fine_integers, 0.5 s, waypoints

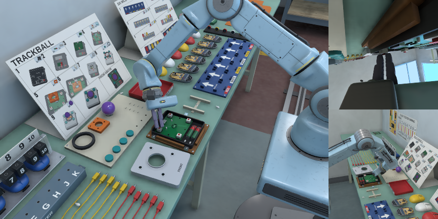R 535 159 44, -50 57 -66, -75 -66 0, 5. Camera 218 753 680, 34 -68 -65, -90 -44 0
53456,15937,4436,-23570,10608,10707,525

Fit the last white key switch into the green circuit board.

53433,15988,4446,-23573,10605,10709,1725
